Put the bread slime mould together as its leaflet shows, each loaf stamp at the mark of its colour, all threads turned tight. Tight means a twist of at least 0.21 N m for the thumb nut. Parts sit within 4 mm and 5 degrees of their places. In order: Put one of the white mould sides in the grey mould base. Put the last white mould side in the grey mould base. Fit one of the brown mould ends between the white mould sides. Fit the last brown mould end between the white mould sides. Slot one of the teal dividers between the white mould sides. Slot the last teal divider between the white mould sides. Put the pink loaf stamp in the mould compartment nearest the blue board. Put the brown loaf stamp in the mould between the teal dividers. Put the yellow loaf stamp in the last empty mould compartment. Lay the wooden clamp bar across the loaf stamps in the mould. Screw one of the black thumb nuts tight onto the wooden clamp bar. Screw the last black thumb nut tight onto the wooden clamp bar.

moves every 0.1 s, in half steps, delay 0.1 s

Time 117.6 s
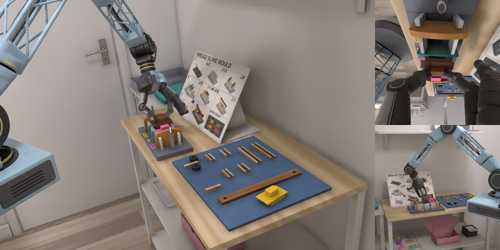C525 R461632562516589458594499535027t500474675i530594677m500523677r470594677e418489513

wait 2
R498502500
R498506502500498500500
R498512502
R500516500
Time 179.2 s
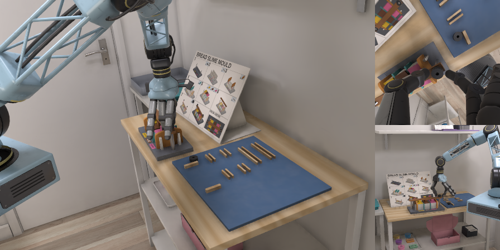C525 R471627533500600500477500403036t500470676i530625657m500529678r470624657e472501432

R500500500500502500500t500505500m500496500
R500500500500504500500t500505500m500496500
R500500500500504500500t500501500m500496500
R500500500500518500500t500499500m500496500e498498502
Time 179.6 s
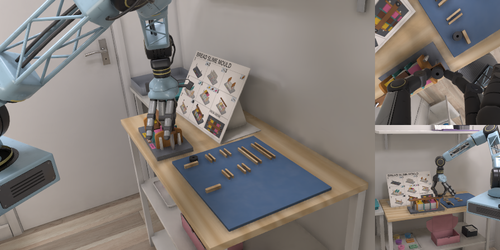C525 R471627533500600500475500403027t500474676i530625657m500524678r470624657e472501432

R500500500500550500500t500505498i500499501m500494498r500499501
R500500500500580500500t500512496i500495504m500485495r500493505
R500498502500594500500t500518494i500493506m500477491r500493506e473462525
R500498500500598502500i500493506r500492506
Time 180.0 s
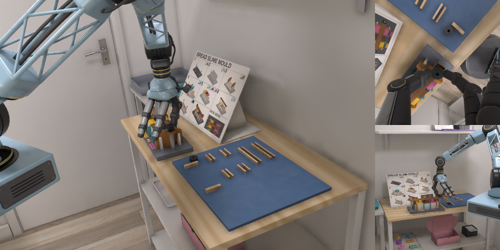C525 R471627533500600500440500420024t500475675i530621660m500522677r470620660e469497434

R500500500500598502500i500492506m500477491r500492506
R500498500500596500500i500492506r500492506
R500498500500596498500i500492506r500492505
R500500500500598500500i500492505r500492505e465466531
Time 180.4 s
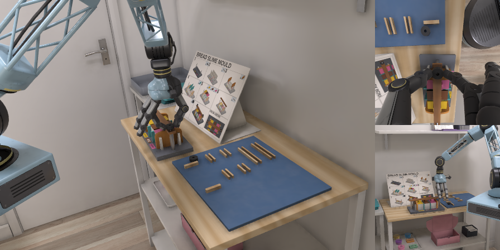C525 R472627533500600500401500485023t500476675i530612668m500522677r470610668e461487442

R500498502500598500500r500492505
R500498500500600500500r500492505
R500500500500600500500i500495503r500492504e463468532
R500500502500602500500i500494503
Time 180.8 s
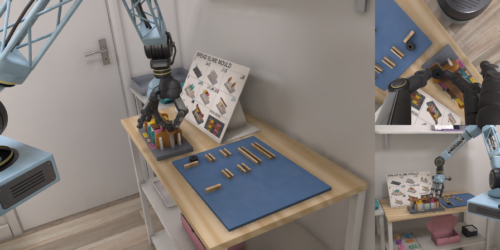C525 R472628533500600500411500546023t500476675i530605671m500522677r470602673e455482447

R502498500500602500500r500496502
R500498500500602500500i500496502m500476490r500497501e463474534
R502500500500604500500i500496502r500497501
R502500500500606500500
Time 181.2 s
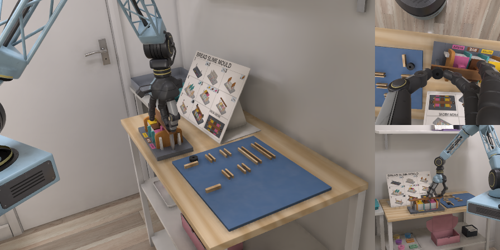C525 R472628533499600500473500596023t500476675i530598675m500522677r470595676e446475456

R502500500500608498500
R502498500500608498500e463482534
R502498500500606500500
R502500498500606500500
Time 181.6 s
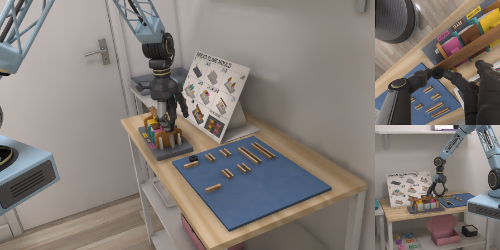C525 R472628533500600500539500592023t500476676i530596676m500522677r470594676e439472462

R502500498500606500500
R502500498500608500500
R502500498500608500500
R500500498500606500500
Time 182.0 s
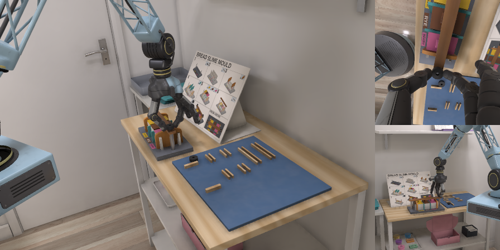C525 R472628533500600500592500540023t500476676i530596676m500522677r470594676e432470469

R500500498500606500500e469494531
R500500498500606500500
R500500498500606500500
R500500498500608500500
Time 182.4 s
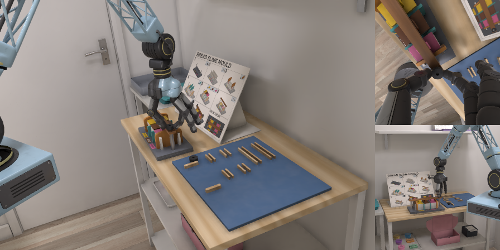C525 R472628533500600500594500466023t500476676i530596676m500522677r470594676e426468476

R500500498498608500500
R500500498498606500500e469500533
R500500498500606500500
R498500498500606500500
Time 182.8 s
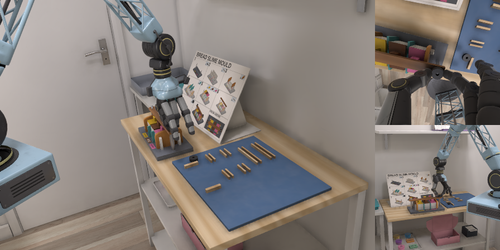C525 R472628533500600500545500411023t500476676i530596676m500522677r470594676e419468483

R498500500500606500500
R498500500498606500500
R498500500500608500500e468506535
R500500500500608500500
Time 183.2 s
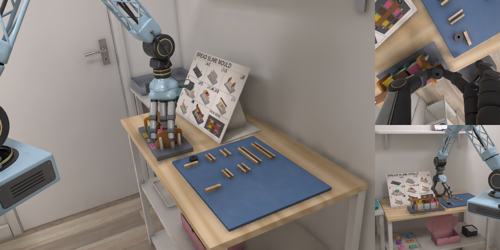C525 R472628533500600500471500404023t500476676i530596676m500522677r470594676e412468490

R500500500500584500500
R500500500498542500500
hold
R500500500500500500500
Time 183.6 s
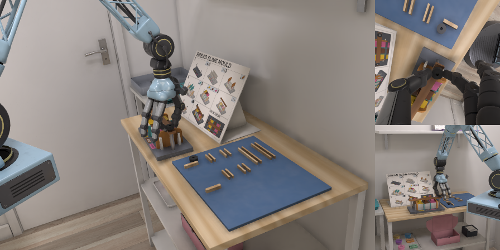C525 R472628533500600500430500429023t500476676i530596676m500522677r470594676e407470495

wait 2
Rt500508497m500488496
R498498500t500499500m500499500
R498498500500498500500m500501500e490502508
R498498500500490500500e490502510
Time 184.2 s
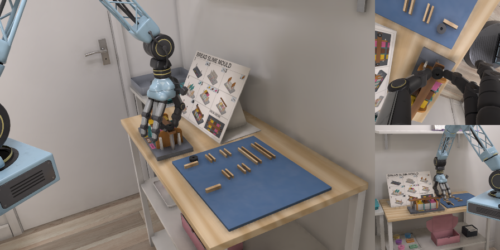C525 R472628533500600500430500429025t500475676i530596676m500523678r470594676e407470495

R500498500500454500500t500500499m500501500
R500498498500416500500t500499500
R502498498500394500500t500495500i500502499m500505500r500502499
R500500500500390500500t500494500i500515492m500506500r500515492
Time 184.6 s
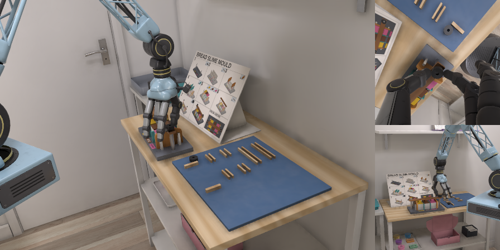C525 R472627533500600500454500411029t500473676i530596676m500524678r470594676e408469494

R500500500500390500500i500520488m500504500r500520489
R500500498500390500500t500498500i500520487r500517490
R500498498500390500500i500514489r500514490e536496459
R500500500500390500500t500501500i500509492r500511491
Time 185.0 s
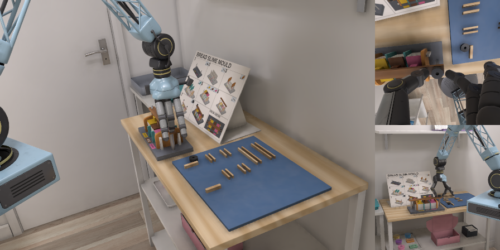C525 R472627532500600500531500405039t500467676i530615665m500529678r470612667e414468488

R502500498500392500500i500505495r500509493
R502500500500392500500i500503497
R500498500500392500500
R500498500500390500500
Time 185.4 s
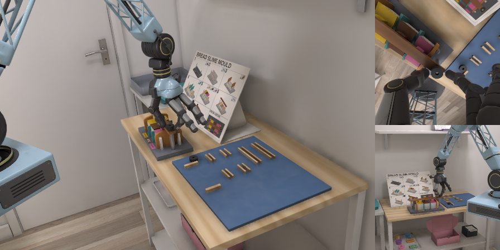C525 R472627532501600499589499454038t500468676i530623658m500529678r470624657e421468480

R500500500500390502500e540504460
R502500500500392502500
R502500500500392500500
R500500500500390500500
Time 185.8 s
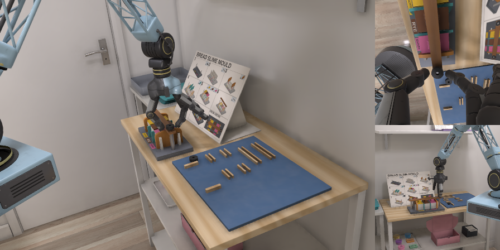C525 R472627533500600500595500530038t500468676i530624657m500529678r470624657e428469473

R498502500500390500500
R502502500500392500500e544514460
R502500500500392500500
R500498500500394500500
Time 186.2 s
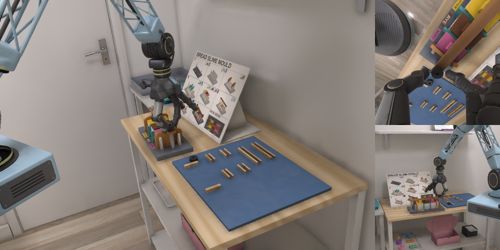C525 R472627533501600500547500588038t500468676i530624657m500529678r470624657e435470466

R500500500500396502500
R500500500500396500500
R500500500500396500500
R498500500500396500500e542524464
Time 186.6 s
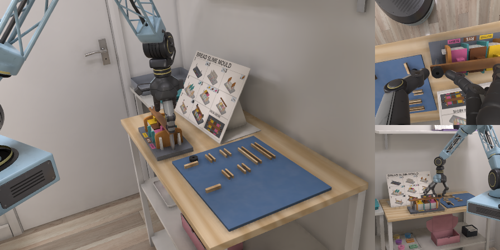C525 R472627533500600500473500596038t500468676i530624657m500529678r470624657e443474458

R498500502498396500500
R500502500500396500500
R500502500500398500500e542532462
R500500500500400500500
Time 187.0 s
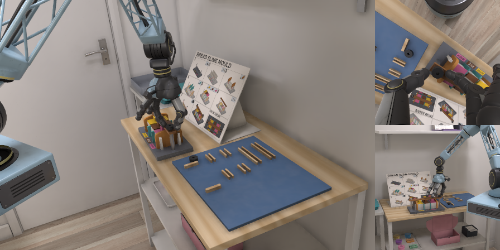C525 R472627533500600500415500553038t500468676i530624657m500529678r470624657e451478451

R500500500500402500500
R498500500500406500500
R498500500500436500500
hold
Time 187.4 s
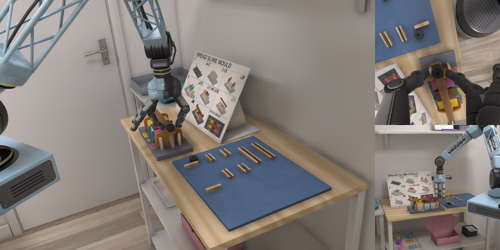C525 R471627533500600500402500478038t500468676i530624657m500529678r470624657e460486443

R500500502500496500500
hold
R500500498
hold
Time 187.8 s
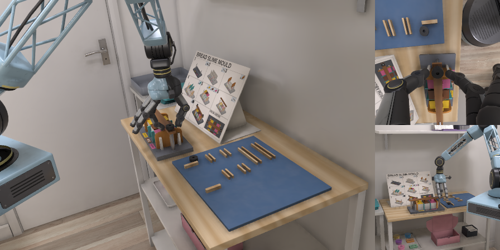C525 R472627533500600500404500473038t500468676i530624657m500529678r470624657e460486443

hold
Rt500503500m500498500
R500500500500502500500t500505500m500496500e504504498
Rt500505500m500496500
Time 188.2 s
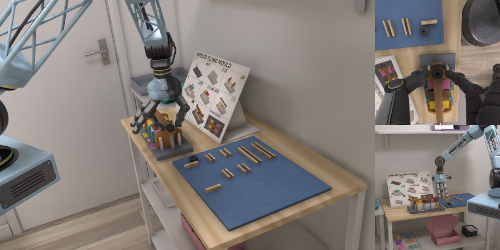C525 R471627533500600500403500474034t500470676i530624657m500528678r470624657e460486443

R500500500500502500500t500505500m500496500
R500500500500504500500t500505500m500496500
R500500500500512500500t500505500m500496500
R500500500500542500500t500501500m500499500
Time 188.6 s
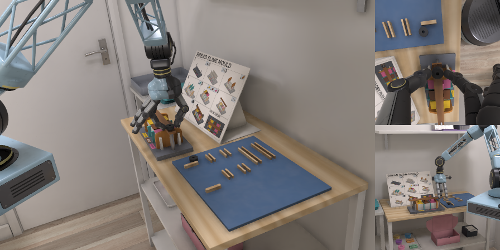C525 R472627533500600500403500476027t500474676i530624657m500524678r470624657e460486443

R500500500500576500500t500506498i500497503m500490497r500497502
R498500500500598500500t500512495i500495505m500481493r500494505
R500500500500602500500t500516493i500492506m500476490r500493506e463470534
R500500500500604500500i500492506r500492506
